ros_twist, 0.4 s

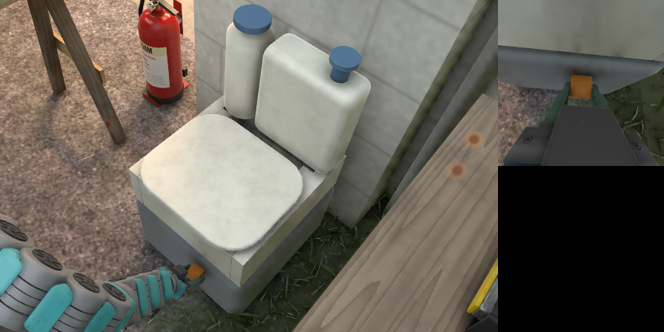R 589 136 204, 45 46 -77, 71 -70 -1, 40. Camera 614 -364 1447, 10 56 -82, 99 -8 7

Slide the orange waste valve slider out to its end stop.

twist: {linear: {x: 0.001, y: -0.003, z: 0.000}, angular: {x: -0.02, y: 0.01, z: 0.01}}
gripper: {position: 0.054}
